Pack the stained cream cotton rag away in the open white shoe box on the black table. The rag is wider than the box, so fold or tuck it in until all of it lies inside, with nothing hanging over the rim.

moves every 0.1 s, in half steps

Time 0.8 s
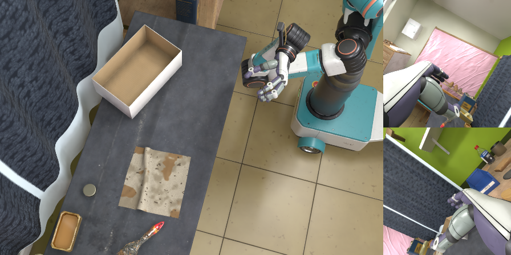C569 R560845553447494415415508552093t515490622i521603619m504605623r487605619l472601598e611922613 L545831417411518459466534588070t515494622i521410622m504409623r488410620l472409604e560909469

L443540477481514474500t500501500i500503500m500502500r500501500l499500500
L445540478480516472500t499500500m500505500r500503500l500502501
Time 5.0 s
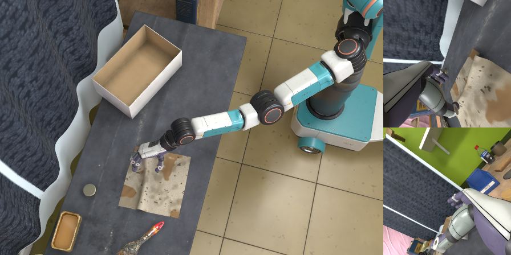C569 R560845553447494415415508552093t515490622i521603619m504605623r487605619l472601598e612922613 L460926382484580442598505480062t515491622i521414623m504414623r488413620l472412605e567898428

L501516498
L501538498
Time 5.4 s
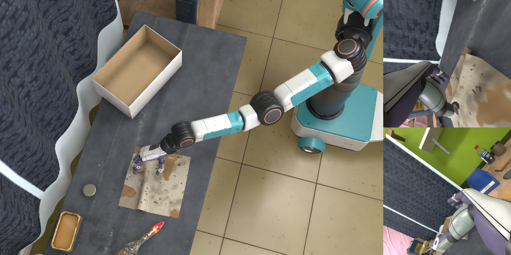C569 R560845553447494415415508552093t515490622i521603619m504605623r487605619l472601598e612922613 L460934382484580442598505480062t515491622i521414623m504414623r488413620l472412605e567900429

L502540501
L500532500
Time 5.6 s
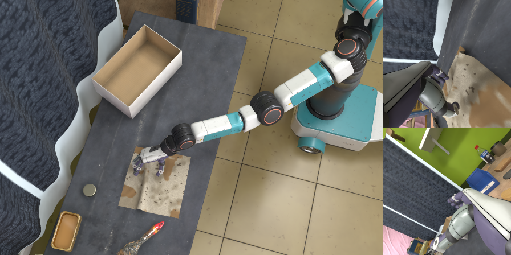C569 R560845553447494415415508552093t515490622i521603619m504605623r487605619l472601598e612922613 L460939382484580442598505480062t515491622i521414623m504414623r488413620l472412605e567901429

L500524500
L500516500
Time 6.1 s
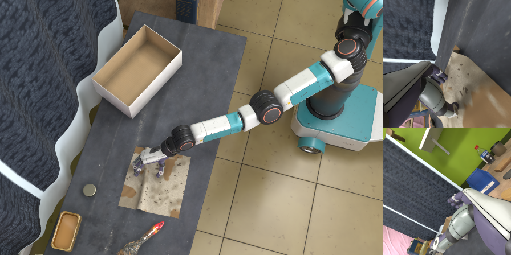C569 R560845553447494415415508552093t515490622i521603619m504605623r487605619l472601598e612922613 L460942382484580442598505480062t514491622i521414623m504414623r488413620l472412605e567901430

Lt501499500i500503500m500502500r500501500l500502500
Lt501496500i500507500m500505500r500504500l501504501
hold
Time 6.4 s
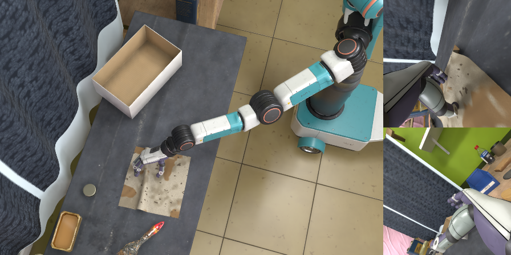C569 R560845553447494415415508552093t515490622i521603619m504605623r487605619l472601598e612922613 L460942382485580442598504480059t514490622i521416623m504416623r488414620l472414605e567901430

Li500506500m500505500r500504500l500499500
L501500498499500502500t501497500i500506500m500505500r500505500l500501500
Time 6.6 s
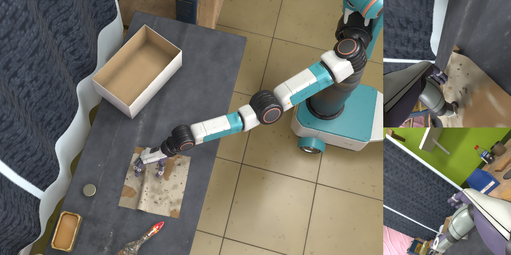C569 R560845553447494415415508552093t515490622i521603619m504605623r487605619l472601598e612922613 L460942382485580442598504480054t514489622i521420623m504419623r488417620l473416606e567901430

Lt501497500i500506500m500505500r500505500
L503500499t501497500m500505500r500505500l500502501
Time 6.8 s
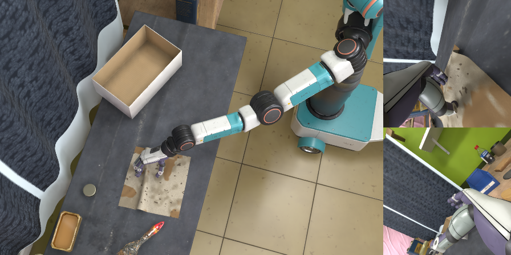C569 R560845553447494415415508552093t515490622i521603619m504605623r487605619l472601598e612922613 L460942382484580442598505480049t514487622i521424623m504422623r488420620l472416606e567902430

L503500499501500503500t501496500i500504500m500504500r500505500l500499500
Lt501496500i500504500m500504500r500505500l500499500
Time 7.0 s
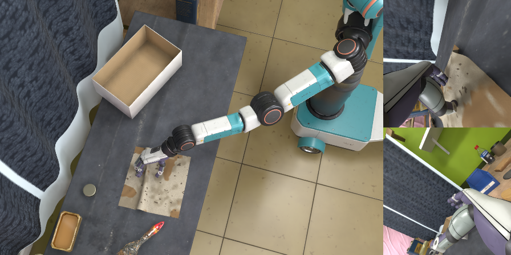C569 R560845553447494415415508552093t515490622i521603619m504605623r487605619l472601598e612922613 L460942382484580442598505480045t514485622i521426623m504425623r488423620l472416606e568903429

L501500498502500501500t501496500i500504500m500504500r500506500l500503501
Lt501496500i500504500m500504500r500506500l500504501
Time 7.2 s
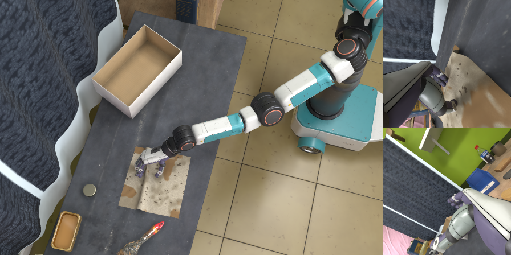C569 R560845553447494415415508552093t515490622i521603619m504605623r487605619l472601598e612922613 L460942382483580442598506480042t514484622i521428623m504427623r488425620l472415606e568903429

L503500499502500501500t501496500i500504500m500504500r500506500l500505501
Lt501496500i501504500m500504500r500506500l500505501
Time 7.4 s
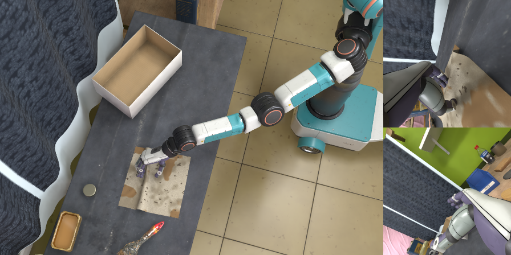C569 R560845553447494415415508552093t515490622i521603619m504605623r487605619l472601598e612922613 L461942382483580442598506480037t514482622i520431623m504430623r488430620l472419607e569904429

L500500500502500501500t501495500i501504500m500504500r500506500l500504501
L500500500i500505500m500504500r500506500
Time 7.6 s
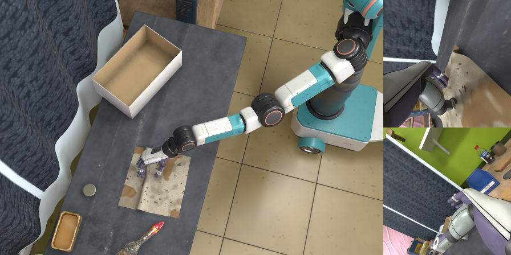C569 R560845553447494415415508552093t515490622i521603619m504605623r487605619l472601598e612922613 L461942382483580443598507480033t514480622i521432623m504432623r488434620l472422607e569904429

L502502501502500501500t501495500i500505500m500504500r500506500l500505501
L503502499t501495500i500506499m500504500r500506500l500505500
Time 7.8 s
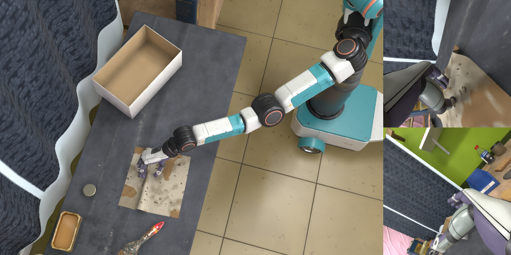C569 R560845553447494415415508552093t515490622i521603619m504605623r487605619l472601598e612922613 L461942382483580443598507480028t514478622i521434623m504435623r488437620l472424607e569904429

L503500499502500501500i500507499m500504500r500506500l500505500
R500500500 Lt501495500m500504500r500506500l500504500
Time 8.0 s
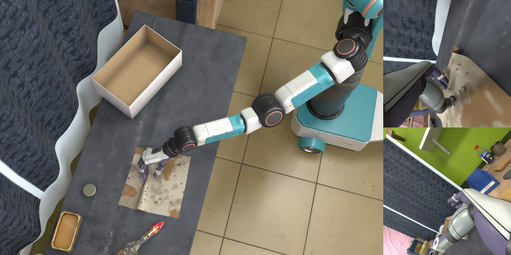C569 R560845553447494415415508552093t515490622i521603619m504605623r487605619l472601598e612922613 L461942382482581444598508480023t514475622i521438623m504437623r488441620l472428608e569905428

L501502498502500501500t501495500m500504500r500506500l500506500
L501502498t501495500m500504500r500506500l500507500
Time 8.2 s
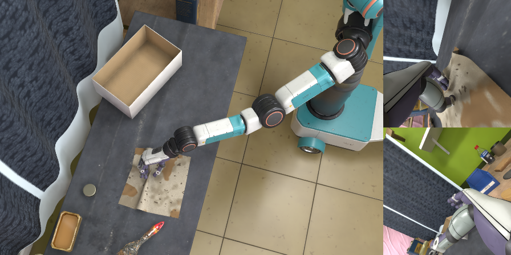C569 R560845553447494415415508552093t515490622i521603619m504605623r487605619l472601598e612922613 L461942382482581444598508480019t514474622i521440622m504439623r488444620l472429608e569905428

Lt502495500i500504499m500504500r500506500
L503502499t502494500i500504499m500504500r500506500l500505500
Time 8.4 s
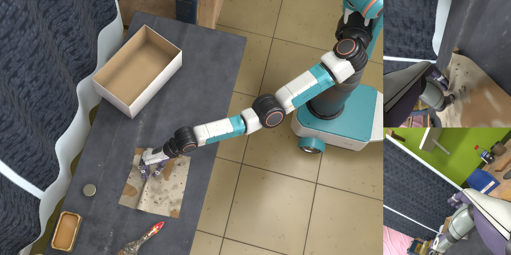C569 R560845553447494415415508552093t515490622i521603619m504605623r487605619l472601598e612922613 L461942382482581444598508480016t513472622i521441622m504441623r488447620l472434608e570905428

L503502499501502498500t502494500m500504500l500504500
L503502499503502499500t502494500i500502499m500504500l500504500
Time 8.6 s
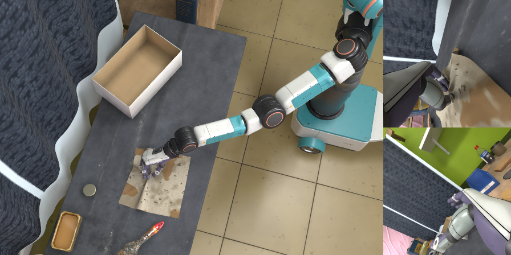C569 R560845553447494415415508552093t515490622i521603619m504605623r487605619l472601598e612922613 L461942382482581444598508480011t513469622i521444621m504444623r488451620l472437608e570905428

L500502500503500502500t501494500m500504500l501504500
L501502498501500503500t501494500m500504500l501504500
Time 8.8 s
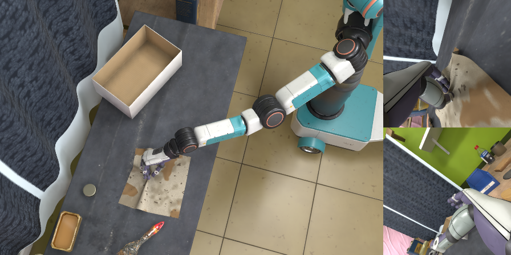C569 R560845553447494415415508552093t515490622i521603619m504605623r487605619l472601598e612922613 L462942382482582445598509480005t513466622i521445621m504447623r488452620l472440608e570905428

L500502500501500503500t502494500i500495502m500504500l500504500
Lt502494500m500505500l500505499
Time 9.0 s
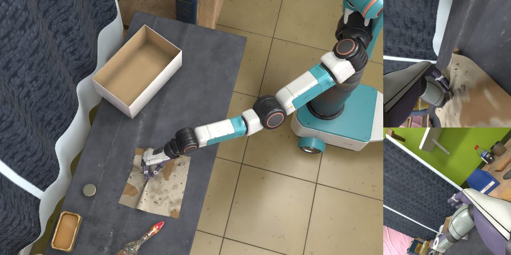C569 R560845553447494415415508552093t515490622i521603619m504605623r487605619l472601598e612922613 L462942382481582445597510480001t513462622i521445621m504449623r488452620l473442608e570906427

Lt502494500l500505499
Lt502493499i500499500l500504499
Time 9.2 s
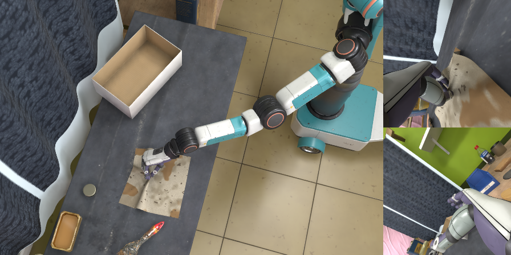C569 R560845554447494415415508552093t515490622i521603619m504605623r487605619l472601598e612922613 L461942382481582446597510480002t513462623i521441622m504450624r488452620l472446607e570906427

L501500498t502492499i500504499l500501500
L503492499t502491499i500503499l500499500
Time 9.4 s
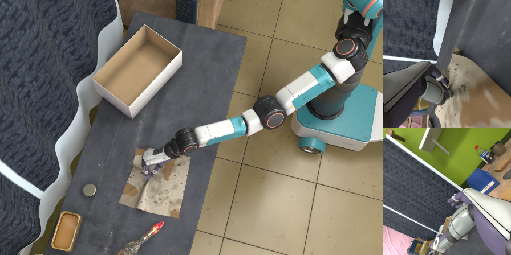C569 R560845553447494415415508552093t515490622i521603619m504605623r487605619l472601598e612922613 L462942382481582446597510480000t513461623i521442622m504449624r488452620l472447607e571906427

L502482501501500503500t502495499i500499501l500499500
L502464501502500504500t501497498l500503499
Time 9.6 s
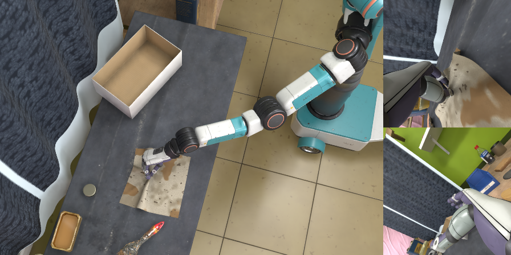C569 R560845553447494415415508552093t515490622i521603619m504605623r487605619l472601598e612922613 L462940382480582446597510480000t515459624i521442622m504449625r488452620l472446607e571907427

L503450502502500504500t500498498l500499500
L505436503502498504500i500502500
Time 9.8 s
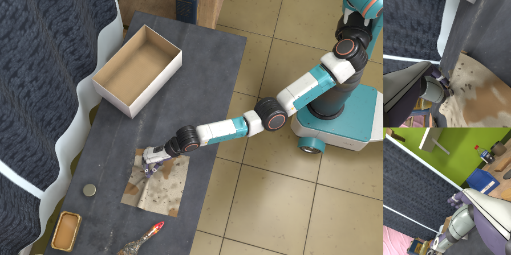C569 R560845553447494415415508552093t515490622i521603619m504605623r487605619l472601598e612922613 L462937382479582446597512480000t515459623i521440622m504449624r488452620l472448606e572907426

L505426503504498505500i500504499
L504416505506500506500i500504499l500498501
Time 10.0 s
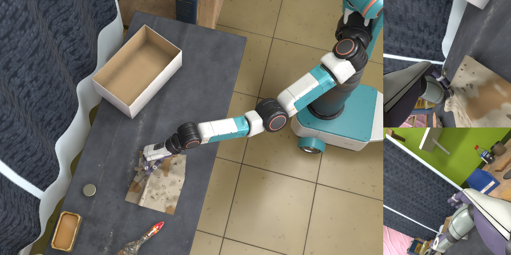C569 R560845553447494415415508552093t515490622i521603619m504605623r487605619l472601598e612922613 L462927382478582447597514481000t515460623i521442622m504450624r488452620l472446607e572906424

L507410504503500507500t500498499i500504499
L507408504503498507500
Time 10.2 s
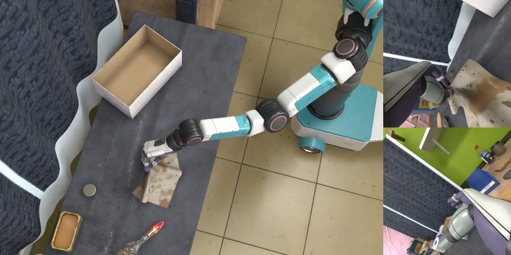C569 R560845553447494415415508552093t515490622i521603619m504605623r487605619l472601598e612922613 L463917383476582448597517481000t515460623i521444621m504450624r488452620l472444607e572903423

L506408506506498506500l500503500
L506408506506500506500i500504499l500505499
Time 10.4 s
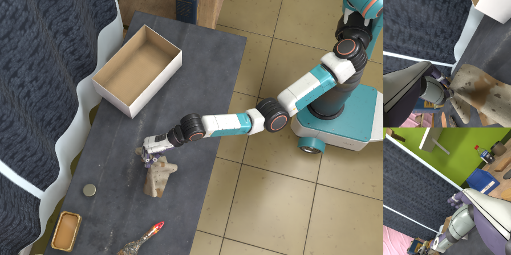C569 R560845553447494415415508552093t515490622i521603619m504605623r487605619l472601598e612922613 L463910384475582449597519482000t516460623i521445621m504450624r488452620l472444607e571900423

L507410504503500507500l500505499
L507418504503498507500i500504499
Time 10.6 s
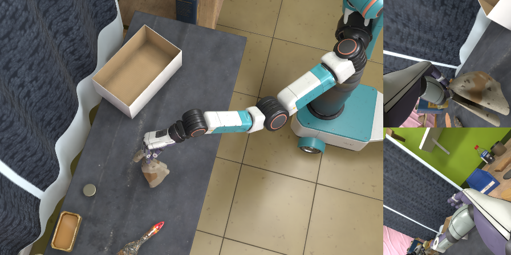C569 R560845553447494415415508552093t515490622i521603619m504605623r487605619l472601598e612922613 L464897384472583451596522483000t516460623i521446621m504450624r488452620l472448607e570897422

L505426503504498505500i500504499
L503438502502500504500i500504499
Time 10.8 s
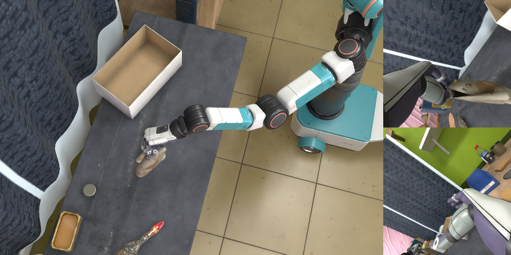C569 R560845553447494415415508552093t515490622i521603619m504605623r487605619l472601598e612922613 L464889385471583452596524484000t515461623i521446621m504450624r488452620l472450606e569893423

L503452502502500504500i500504499
L502474501i500505498
